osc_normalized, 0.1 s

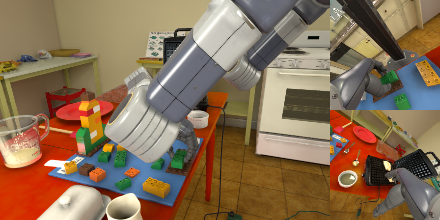R 418 -344 240, 0 0 -100, 100 0 0, 96, tips 15 -12 123, 21 106 124, 4 106 125, -13 107 122, -28 104 102. L 334 104 51, 0 0 -100, 93 36 0, 25, tips 15 -28 124, 24 -68 125, 7 -68 125, -10 -42 56, -22 -42 51. Base. Camera -2 584 414, 58 -73 -35, -79 -62 -2

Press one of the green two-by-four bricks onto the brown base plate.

[0.000, 0.000, 0.000, 0.000, 0.000, 0.000, -1.00, 0.000, 0.000, 0.000, 0.000, 0.000, 0.000, 0.000, 0.000, 0.000, 0.000, 0.000, 0.000, 0.000, 0.000, 0.000, -0.001, 0.002, -0.003, 0.001, 0.002, -0.009, 0.78, 0.000, 0.000, 0.000, 0.000, 0.000, 0.000, 0.000, 0.000, 0.000, 0.000, 0.000, 0.000, 0.000, 0.000, 0.000, 0.000, 0.000, 0.000]
